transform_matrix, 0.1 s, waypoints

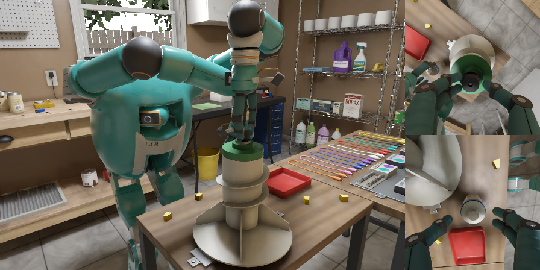R 407 135 124, -1 0 -100, -100 0 1, 72, tips 0 -45 145, 12 44 146, -12 44 146. L 555 9 287, -1 0 -100, 57 -82 -1, 36, tips 0 27 145, 12 -26 147, -12 -26 146. Base. Camera 993 -393 459, -80 53 -29, 56 83 -3
right matrix: -0.004 -1.000 -0.008 0.407 -1.000 0.004 0.000 0.135 0.000 0.008 -1.000 0.124; gripper: 0.072; thumb: 0.000 -0.045 0.145; index: 0.012 0.044 0.146; middle: -0.012 0.044 0.146
left matrix: 0.824 0.566 -0.008 0.555 0.566 -0.824 0.001 0.009 -0.006 -0.005 -1.000 0.287; gripper: 0.036; thumb: 0.000 0.027 0.145; index: 0.012 -0.026 0.147; middle: -0.012 -0.026 0.146
base: 0.000 0.000 0.000

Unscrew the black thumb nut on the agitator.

right matrix: -0.006 -1.000 -0.007 0.407 -1.000 0.006 0.004 0.135 -0.004 0.007 -1.000 0.125; thumb: 0.000 -0.046 0.145; index: 0.012 0.045 0.146
left matrix: 0.951 0.308 -0.004 0.555 0.308 -0.951 0.004 0.008 -0.002 -0.005 -1.000 0.288; gripper: 0.035
